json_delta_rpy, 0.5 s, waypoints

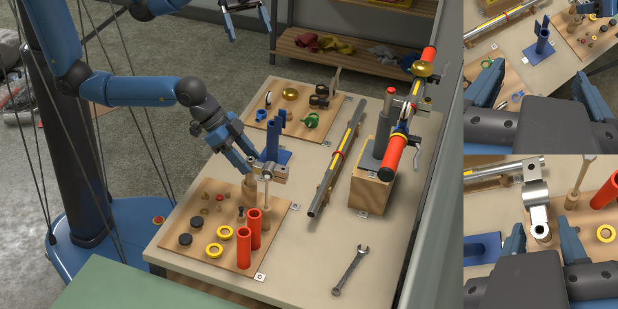R 594 -186 139, 66 1 -75, 2 -100 0, 46. L 464 131 304, 53 -52 -67, -69 -72 1, 94. Base. Camera 1016 -1218 1088, -32 70 -64, 91 40 -1

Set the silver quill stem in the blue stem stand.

{"right": {"position": {"x": 0.7, "y": 0.1, "z": 1.5}, "rotation": {"roll": 0.5, "pitch": 0.2, "yaw": -0.5}, "grip": 0.00}, "left": {"position": {"x": 0.7, "y": 0.2, "z": -0.7}}, "base": {"forward": -0.3, "left": -0.5, "turn_left": 0.0}}
